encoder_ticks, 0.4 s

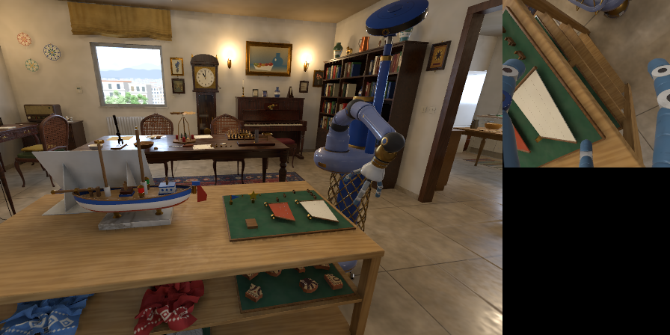R joints -46 66 19 50 -28 87 -23, 421 415 112, -3 -38 -93, 5 92 -38, 142, tips 0 -82 146, 72 41 147, -71 41 147. Torso joints 575. Base. Camera 1320 933 507, -52 -80 -31, -84 54 2
1522,2795,2264,2620,1735,3038,1787,142,0,-82,146,72,41,147,-71,41,147,575,0,0,2048

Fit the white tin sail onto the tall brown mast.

1521,2796,2264,2619,1735,3038,1787,142,0,-82,146,71,41,147,-71,41,147,575,21,68,1921
